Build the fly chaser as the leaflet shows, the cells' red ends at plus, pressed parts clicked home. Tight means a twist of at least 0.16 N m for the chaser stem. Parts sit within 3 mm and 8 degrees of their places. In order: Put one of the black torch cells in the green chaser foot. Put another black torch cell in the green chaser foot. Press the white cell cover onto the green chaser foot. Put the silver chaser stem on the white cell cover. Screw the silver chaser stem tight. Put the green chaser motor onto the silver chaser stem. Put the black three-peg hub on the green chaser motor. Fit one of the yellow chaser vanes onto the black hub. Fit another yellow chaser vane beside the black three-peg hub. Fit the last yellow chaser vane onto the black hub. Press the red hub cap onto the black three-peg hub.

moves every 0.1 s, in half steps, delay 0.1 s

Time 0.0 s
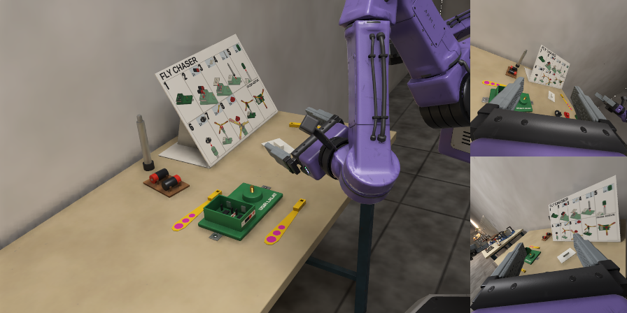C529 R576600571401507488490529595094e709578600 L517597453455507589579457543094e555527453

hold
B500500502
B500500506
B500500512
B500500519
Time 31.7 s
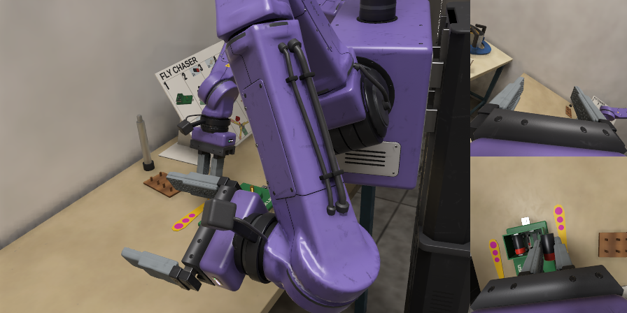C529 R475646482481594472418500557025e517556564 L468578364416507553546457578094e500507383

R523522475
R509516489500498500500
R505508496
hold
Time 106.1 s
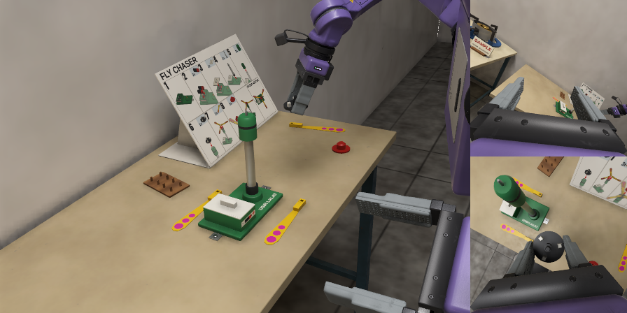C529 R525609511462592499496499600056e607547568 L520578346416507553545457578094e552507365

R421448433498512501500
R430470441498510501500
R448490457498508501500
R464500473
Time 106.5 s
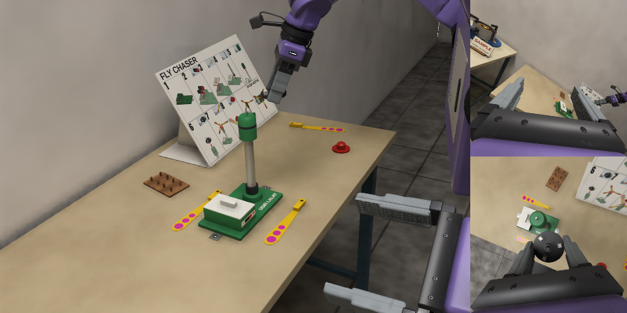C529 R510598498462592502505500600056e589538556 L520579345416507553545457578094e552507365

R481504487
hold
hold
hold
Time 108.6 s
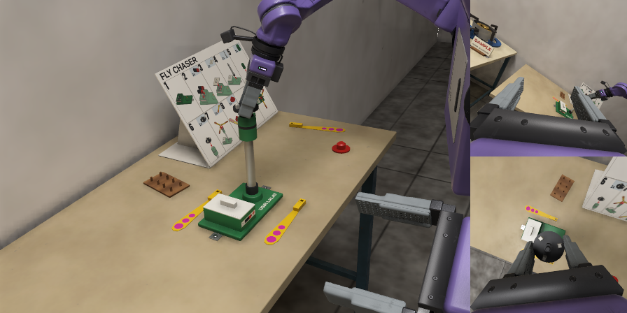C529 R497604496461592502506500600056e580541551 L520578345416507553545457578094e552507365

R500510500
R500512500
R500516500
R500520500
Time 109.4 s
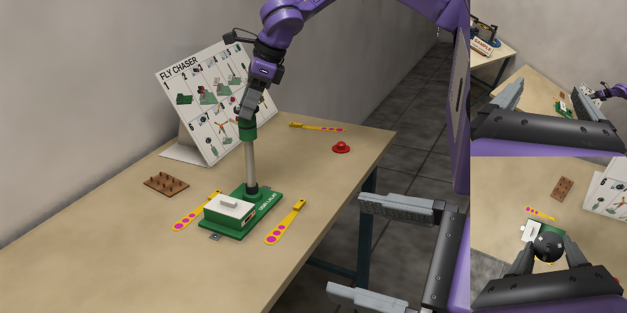C529 R497605496460591503506500600056e580542551 L521578345416507553546457578094e552507365

hold
R498524501
R498518501
R498512501
R500506500
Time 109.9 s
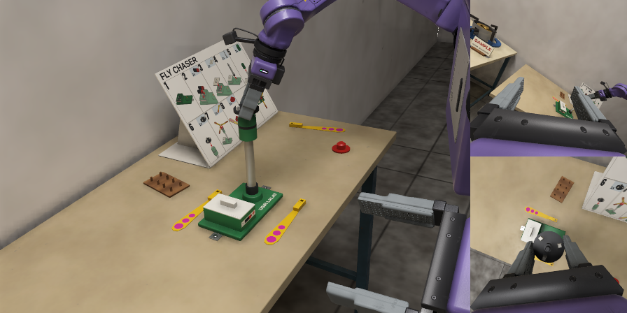C529 R497605496460591503506500600056e580542551 L521578345416507553546457578094e552508365

R500500500
R500496500
R500494500
hold
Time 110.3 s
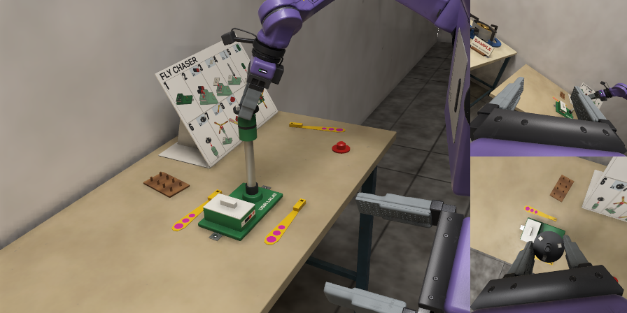C529 R497605496461592503506499600056e580541550 L520579345416507553545457578094e552508365

hold
R500498500498500501518
R500500500
hold
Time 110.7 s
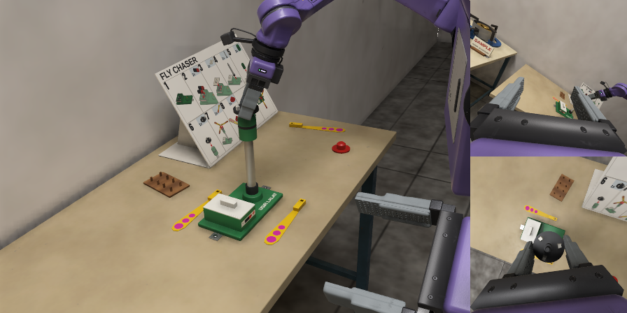C529 R497604496461592503506500600074e580541551 L520578345416507553545457578094e552507365

hold
R500504500
hold
hold
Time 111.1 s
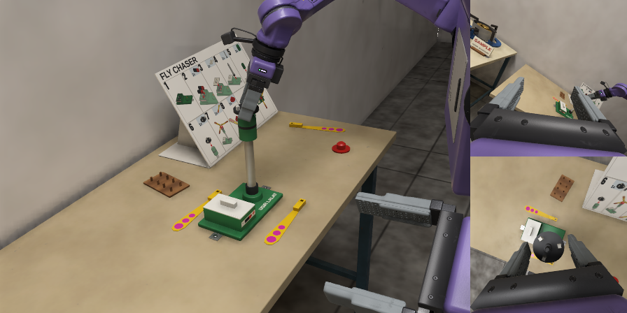C529 R497605496461592502506500600074e580542551 L520578346416507553545457578094e552507365

hold
hold
R500482500
R499464498
R489444496500494500500
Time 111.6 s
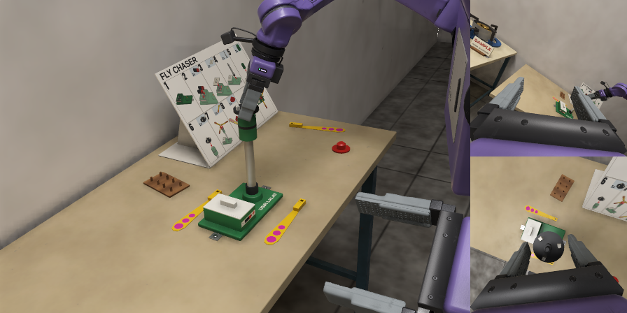C529 R497602496461592502506500600074e580541550 L520578346416507553545457578094e552507365

R474442493500484500495
R435458497500466500500
R399484501500448503488
R378522519500440503500
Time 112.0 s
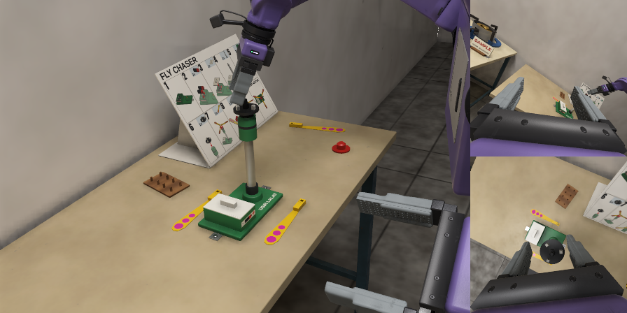C529 R490595495461592497493500600061e579539548 L521578345416507553546457578094e552507365

R378554535498438504491
R396584550498440504500
R417604556498444504492
R441622557499448506500
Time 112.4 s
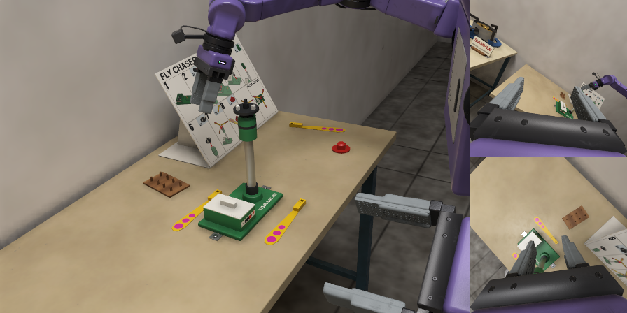C529 R468607503465592481453501588043e567553541 L520579345416507553545457578094e552507365

R461634553498454507495
R485644541497458505500
R505646525497462505500
R526640499498466504500
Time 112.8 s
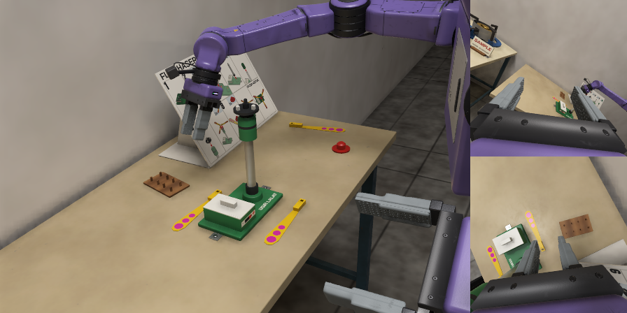C529 R464631510469590470431501572038e563569538 L520578346416507553545457578094e552507365

R539626475498472504500
R543600458497478503500
R541576453497484503500
R529552463498490501500
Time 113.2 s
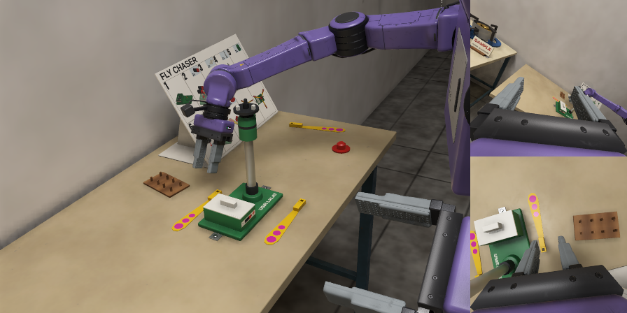C529 R470649505472589465422500562038e564578540 L520578346416507553545457578094e552507365

R518538477498494501500
R507522489
hold
hold
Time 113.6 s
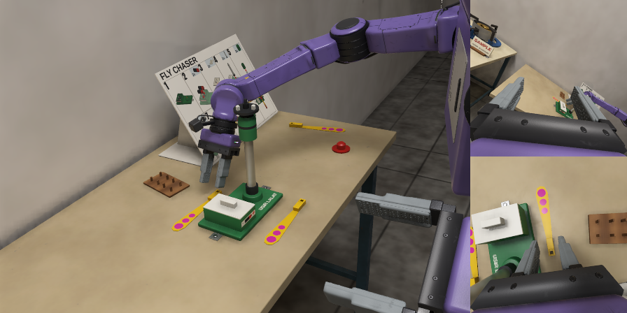C529 R473655501473589463419500559038e566582541 L520578346416507553545457578094e552507365

hold
R500510500502500499500
R500522500
R500534500502498499500
R500538500
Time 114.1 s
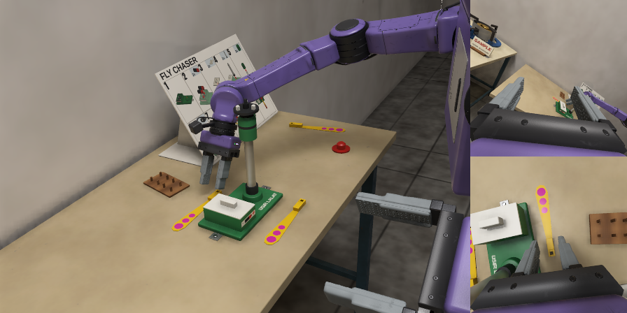C529 R473657501474589463419500559038e565583539 L520578345416507553545457578094e552507365

R499534498
R500526500
R498514501
hold
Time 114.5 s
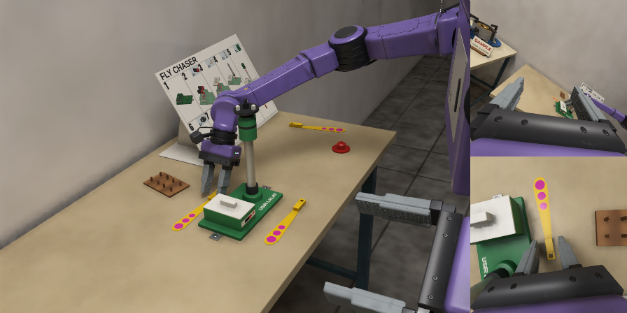C529 R473663501474589463419500558038e564586537 L520578346416507553545457578094e552507365

hold
R502500499501500502462
hold
hold
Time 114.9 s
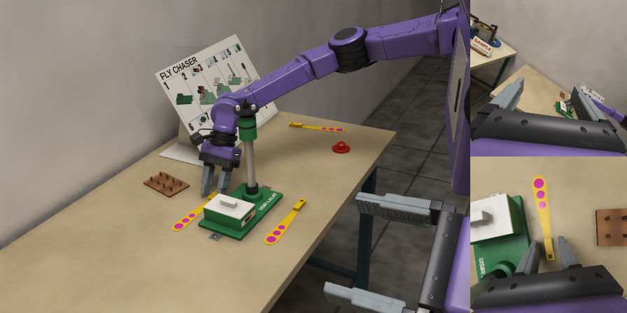C529 R473663501474589464419500558036e564586537 L520578346416507553545457578094e552507365

hold
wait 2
R495484507500504500500
R487464516500508500500
R473438536500514500500
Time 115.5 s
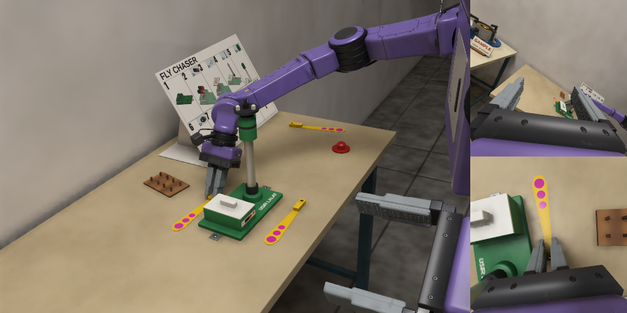C529 R472662502473589464420499559014e565585538 L520579346416507553545457578094e552507365

R461416553502520499500
R457390557502526499500
R463368546502528499500
R478354526503528500500
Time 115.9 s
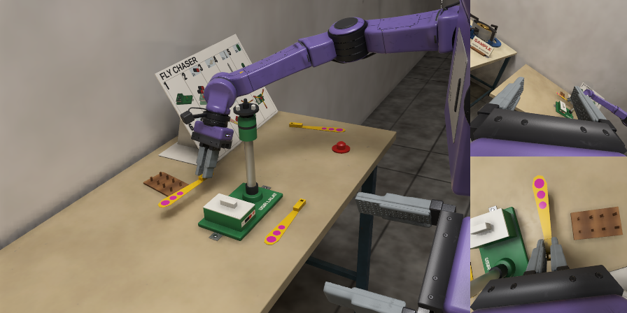C529 R466647510469590468428500569014e564576539 L520578346416507553545457578094e552507365

R494350505501526502500
R511350483500524500500
R526354468499522498500
R540362454499520498500
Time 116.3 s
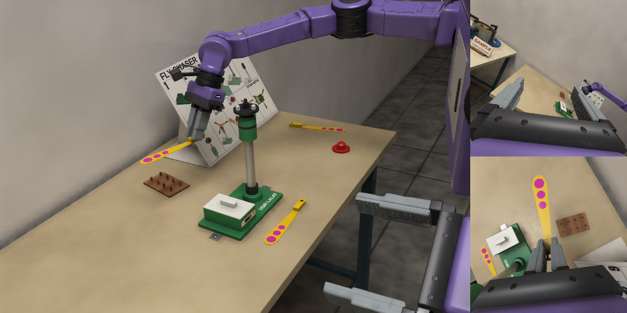C529 R464623511464590474439499579014e566565542 L520578346416507553546457578094e552508365

R552370441499518498500
R564380430500516500500
R576394423500514500500
R589420420499512498500
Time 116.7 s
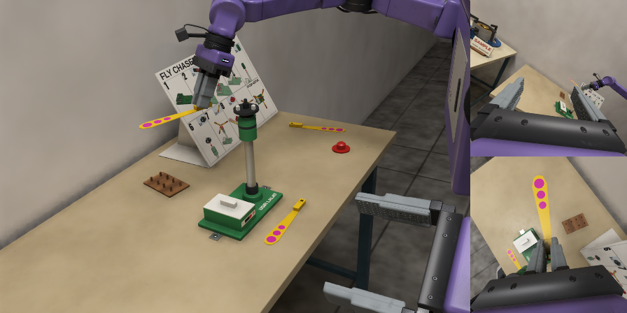C529 R474597500461590478449499586014e573548547 L520578346416507553546457578094e552508365

R598448423497510500500
R593488440
R580518459499504498500
R559534477499502498500
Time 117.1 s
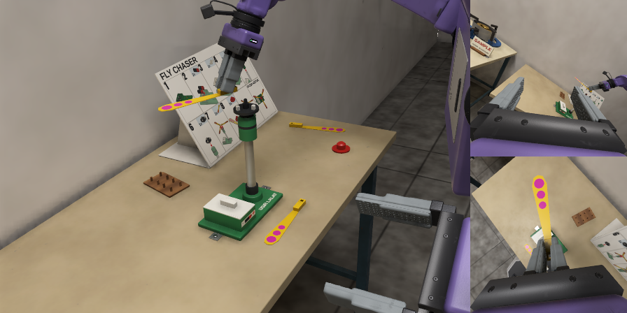C529 R489589489459589480454499589014e579542550 L520579345416507553546457578094e552508365

R538532486499502498500
R520522493
R509510498
hold
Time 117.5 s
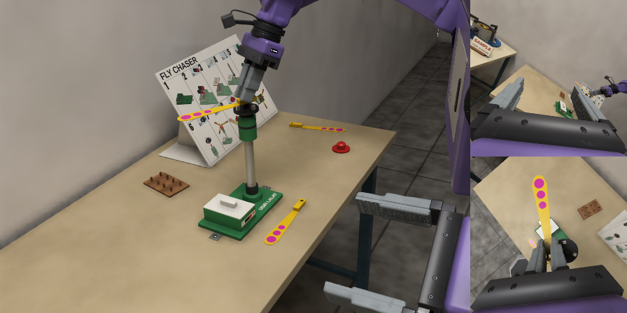C529 R497594486459589480456500590014e581543553 L520578346416507553546457578094e552507365

hold
R488504507
R474506516
R464508522
